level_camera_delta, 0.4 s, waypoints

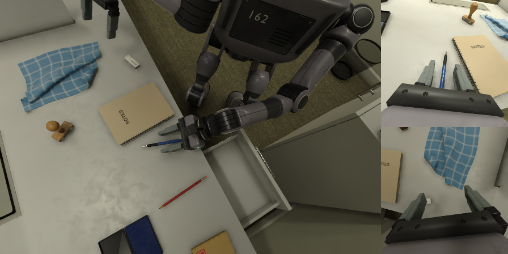R -239 469 491, -29 90 -32, -78 -3 62, 94. L -16 560 135, -82 54 -17, -21 -1 98, 46. Camera 848, 11 94 32, 99 -12 0

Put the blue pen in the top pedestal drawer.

R500500500 L497510499500500500500
